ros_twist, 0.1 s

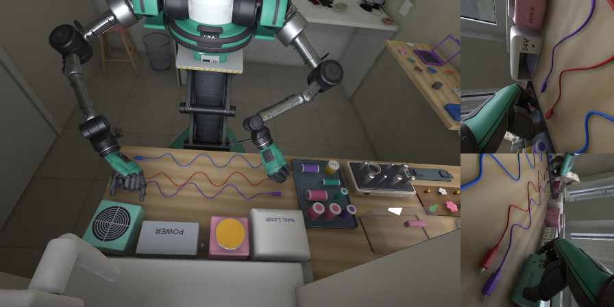R 615 -221 53, 66 -10 -74, 15 99 0, 51, tips 15 1 124, 15 92 126, 6 43 75, -10 40 66, -21 39 59. L 504 286 36, -4 67 -74, -100 -6 0, 12, tips 15 -27 124, 15 -66 125, 6 -43 74, -10 -40 66, -22 -39 60. Base. Camera 934 36 730, -59 7 -80, 0 100 9

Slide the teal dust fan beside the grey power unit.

right_twist: {linear: {x: 0.052, y: -0.013, z: 0.007}, angular: {x: 0.00, y: 0.00, z: 0.00}}
right_gripper: {position: 0.051}
right_thumb: {thumb_x: 0.000, thumb_y: 0.000, thumb_z: 0.000}
right_index: {index_x: 0.000, index_y: 0.000, index_z: 0.000}
right_middle: {middle_x: 0.000, middle_y: 0.000, middle_z: 0.000}
right_ring: {ring_x: 0.000, ring_y: 0.000, ring_z: 0.000}
right_little: {little_x: 0.000, little_y: 0.000, little_z: 0.000}
left_twist: {linear: {x: 0.000, y: 0.000, z: 0.000}, angular: {x: 0.00, y: 0.00, z: 0.00}}
left_gripper: {position: 0.013}
left_thumb: {thumb_x: 0.000, thumb_y: 0.000, thumb_z: 0.000}
left_index: {index_x: 0.000, index_y: 0.000, index_z: 0.000}
left_middle: {middle_x: 0.000, middle_y: 0.000, middle_z: 0.000}
left_ring: {ring_x: 0.000, ring_y: 0.000, ring_z: 0.000}
left_little: {little_x: 0.000, little_y: 0.000, little_z: 0.000}
cmd_vel: {linear: {x: 0.000, y: 0.000}, angular: {z: 0.00}}
